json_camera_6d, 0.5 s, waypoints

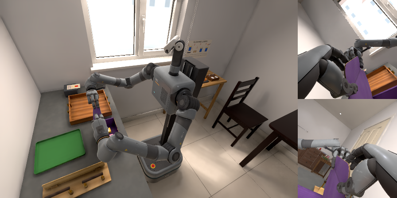R -336 51 865, 25 96 -13, 25 -19 -95, 46, tips 18 16 123, 26 79 125, 6 77 125, -13 40 67. L -276 138 768, -41 5 91, 29 96 7, 46, tips 18 -16 123, 27 -79 124, 6 -78 125, -13 -40 67. Base. Camera 860, 9 -78 -62
{"right": {"position": [-0.336, 0.051, 0.865], "rotation": [0.935, -0.202, 0.291, 0.253, -0.193, -0.948], "gripper": 0.046, "thumb": [0.018, 0.016, 0.123], "index": [0.026, 0.079, 0.125], "middle": [0.006, 0.077, 0.125], "ring": [-0.013, 0.040, 0.067]}, "left": {"position": [-0.276, 0.138, 0.768], "rotation": [0.868, -0.292, 0.403, 0.287, 0.955, 0.074], "gripper": 0.046, "thumb": [0.018, -0.016, 0.123], "index": [0.027, -0.079, 0.124], "middle": [0.006, -0.078, 0.125], "ring": [-0.013, -0.040, 0.067]}, "base": [0.000, 0.000, 0.000]}

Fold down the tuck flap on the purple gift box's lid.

{"right": {"position": [-0.315, 0.064, 0.887], "rotation": [0.785, -0.147, 0.602, 0.575, -0.187, -0.796], "gripper": 0.044, "thumb": [0.015, 0.016, 0.123], "index": [0.026, 0.077, 0.124], "middle": [0.006, 0.078, 0.125], "ring": [-0.013, 0.040, 0.067]}, "left": {"position": [-0.257, 0.149, 0.793], "rotation": [0.921, 0.048, 0.387, 0.001, 0.992, -0.126], "gripper": 0.045, "thumb": [0.015, -0.016, 0.123], "index": [0.027, -0.080, 0.125], "middle": [0.006, -0.077, 0.125], "ring": [-0.013, -0.040, 0.066]}, "base": [0.000, 0.000, 0.000]}
